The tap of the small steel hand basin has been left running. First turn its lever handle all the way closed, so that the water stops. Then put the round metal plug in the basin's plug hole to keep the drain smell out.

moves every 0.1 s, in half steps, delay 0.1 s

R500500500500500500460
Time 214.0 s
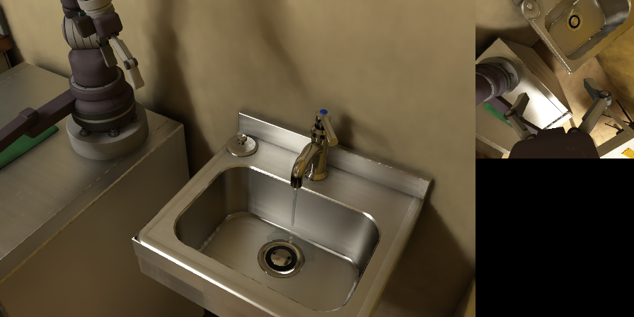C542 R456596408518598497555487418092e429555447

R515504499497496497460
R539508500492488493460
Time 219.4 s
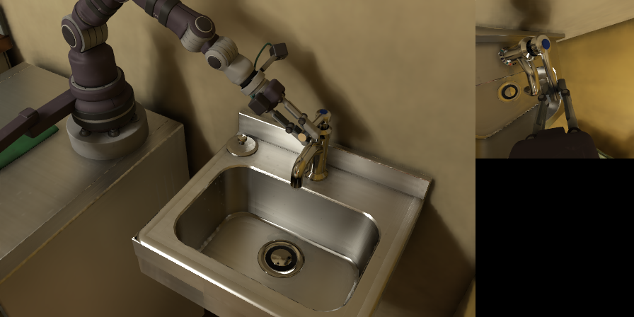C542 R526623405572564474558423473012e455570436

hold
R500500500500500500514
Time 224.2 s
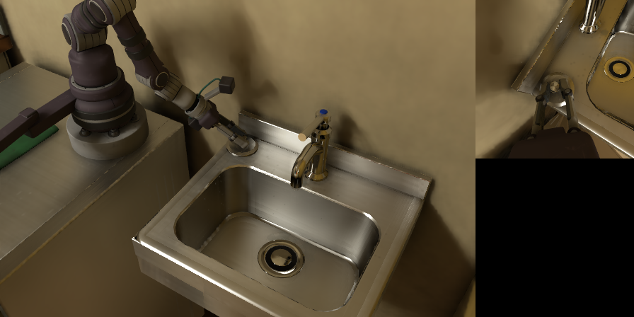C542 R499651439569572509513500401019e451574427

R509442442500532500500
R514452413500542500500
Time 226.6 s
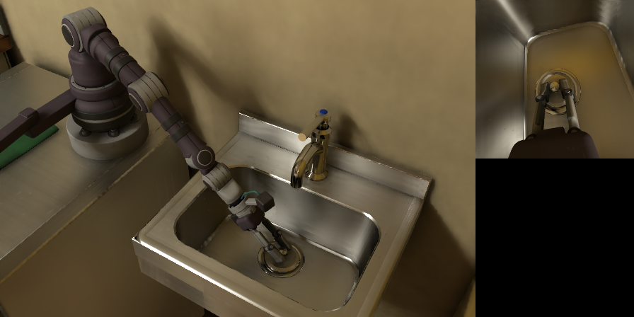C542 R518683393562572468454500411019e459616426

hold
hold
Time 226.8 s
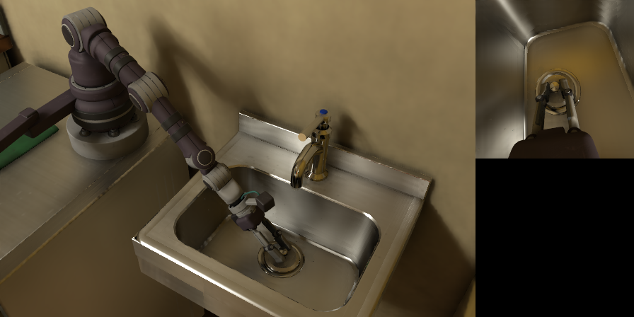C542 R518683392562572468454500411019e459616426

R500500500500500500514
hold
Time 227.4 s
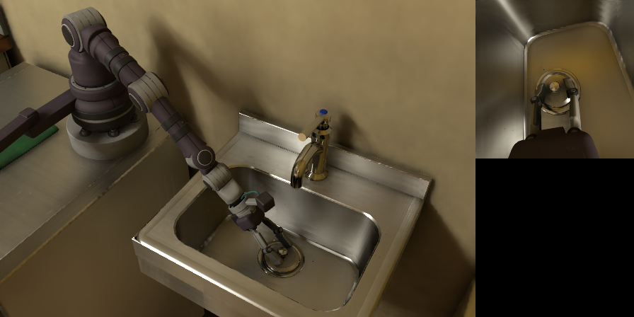C542 R518683392562572468454500411033e459616426

R497492501500500500507
R489470507
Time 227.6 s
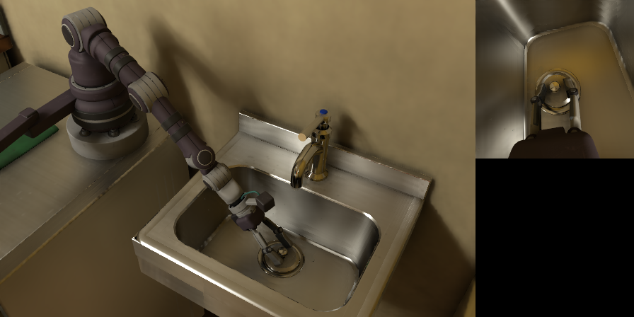C542 R518683393562572468454500411033e459616426

R476444512500500500537e487414467
R462414520
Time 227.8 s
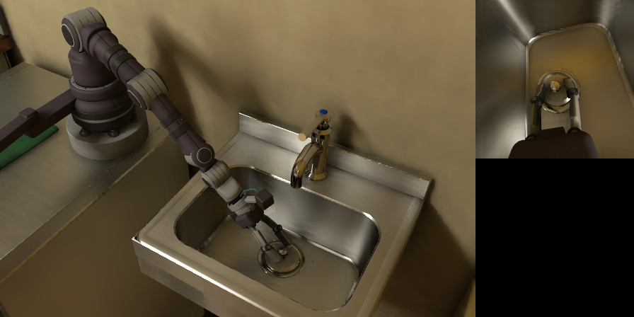C542 R515678393562572468454500411041e459610424

R451394528
R443382532
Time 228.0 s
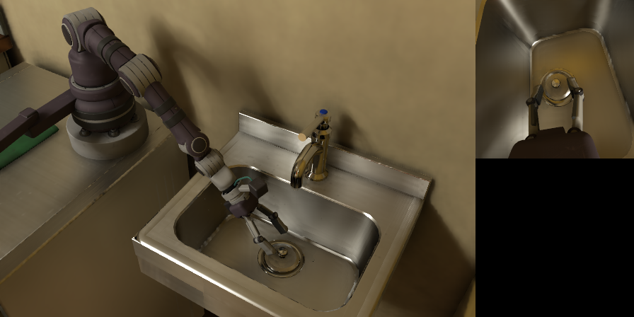C542 R513672395562572468454500411053e457599421

R439382530
R444392530
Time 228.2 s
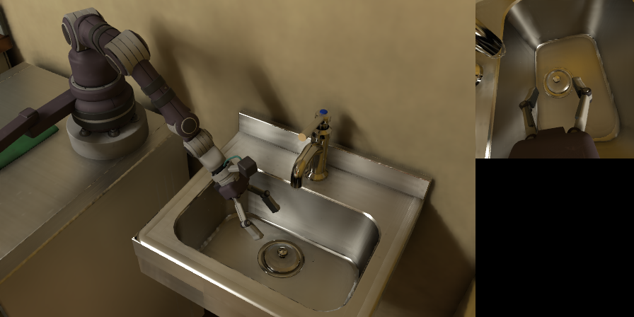C542 R508662398562572468454500411070e453588421

R451406526
R462424522
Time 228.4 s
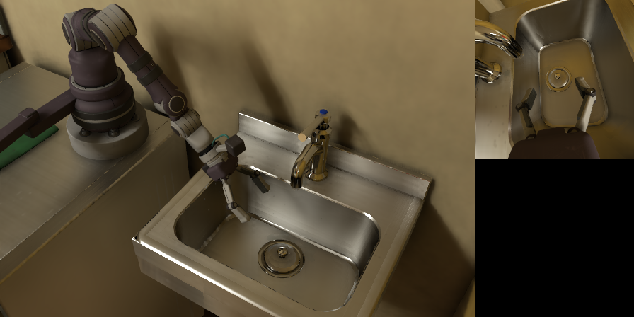C542 R503653400562572468454500411070e449579422

R471444515
R484468509
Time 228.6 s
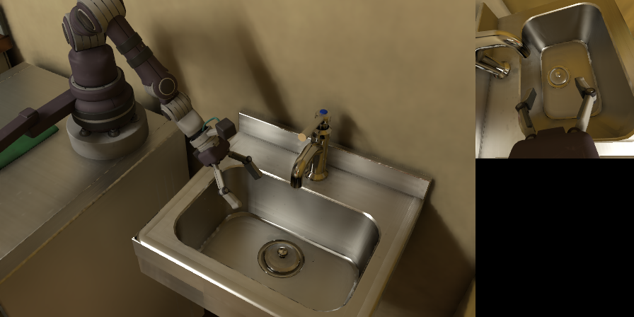C542 R501648401562572468454500411070e446574424

hold
hold
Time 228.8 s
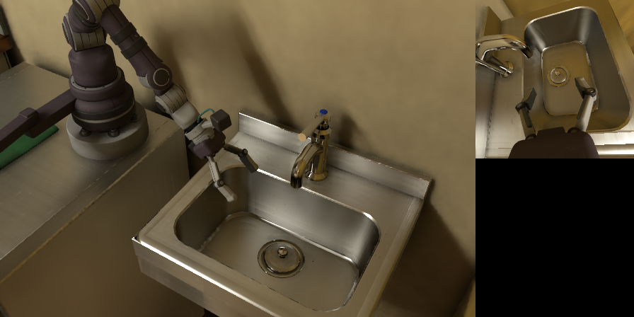C542 R500646402562572468454500411070e445573425

hold
hold
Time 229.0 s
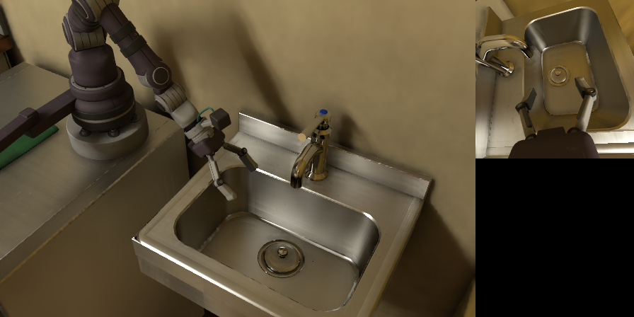C542 R500646402562572468454500411070e445573425

hold
hold
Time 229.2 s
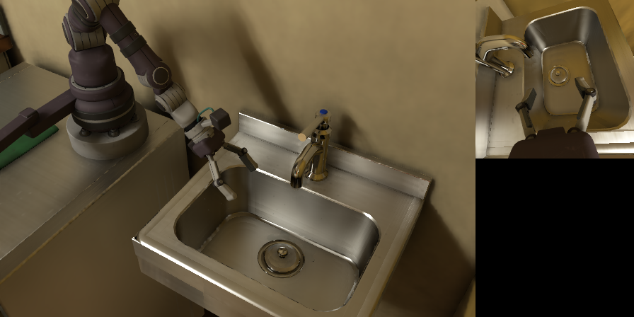C542 R500646402562572468454500411070e445573425

hold
hold
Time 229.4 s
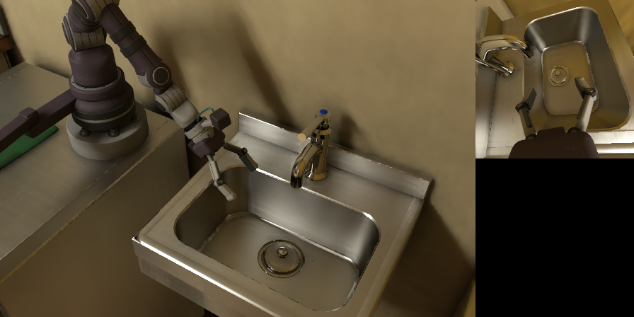C542 R500646402562572468454500411070e445573425

hold
hold
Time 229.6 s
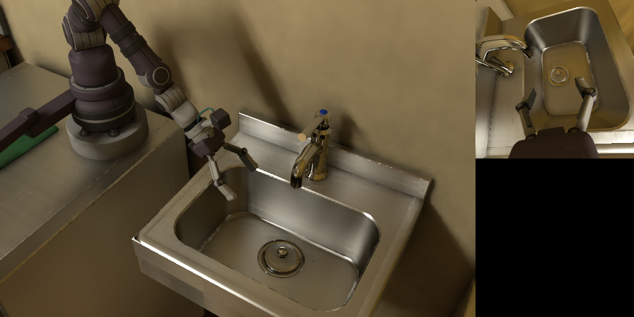C542 R500646402562572468454500411070e445573425

hold
hold
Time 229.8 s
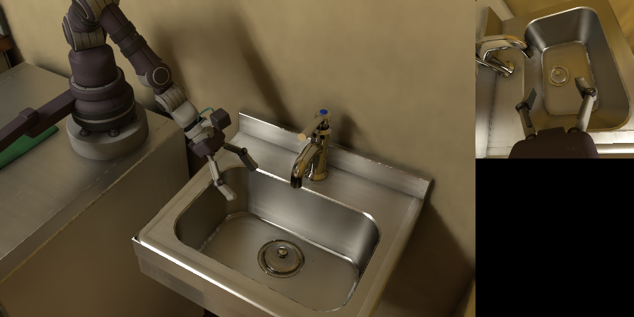C542 R500646402562572468454500411070e445573425

hold
hold
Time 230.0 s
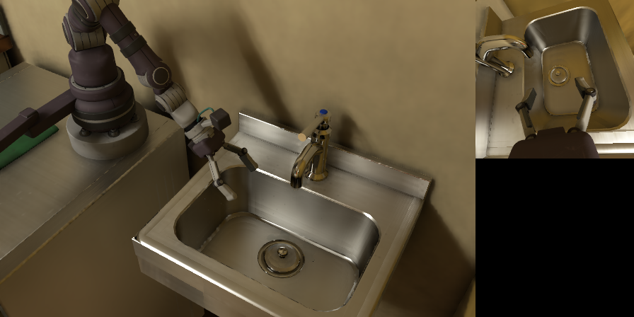C542 R500646402562572468454500411070e445573425

hold
hold
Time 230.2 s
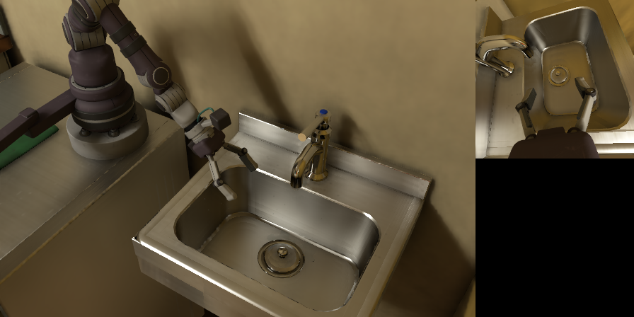C542 R500646402562572468454500411070e445573425

done
